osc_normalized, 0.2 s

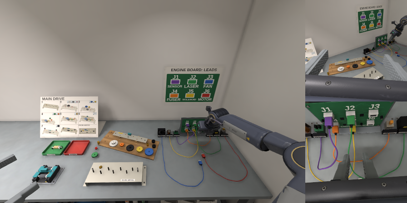R 648 -327 136, 48 2 -87, 3 -100 0, 25. L 257 325 372, 85 -52 -7, -53 -83 -17, 110. Base. Camera 63 -3 682, 87 -2 -49, -3 -100 0

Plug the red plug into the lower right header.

[-0.267, -0.028, -0.099, -0.005, -0.004, 0.034, 0.55, 0.000, 0.000, 0.000, 0.000, 0.000, 0.000, -1.00, 0.000, 0.000, 0.000]
